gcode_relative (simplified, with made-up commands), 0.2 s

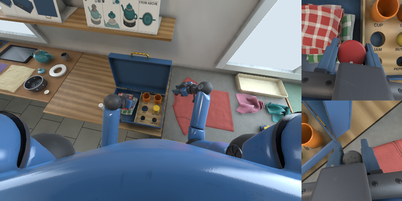R 519 -179 125, 45 50 -74, 75 -66 1, 35. L 408 138 141, 44 -16 -89, -34 -94 0, 48. Base. Head 0 63. Camera 94 0 783, 45 0 -89, 0 -100 0

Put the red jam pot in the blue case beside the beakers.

T1 G91 G1 X-23.0 Y5.0 Z0.2 A0.2 B0.2 C-1.3 S30.7
T2 G91 G1 X1.3 Y-26.1 Z-1.1 A0.3 B0.0 C-3.0 S43.3
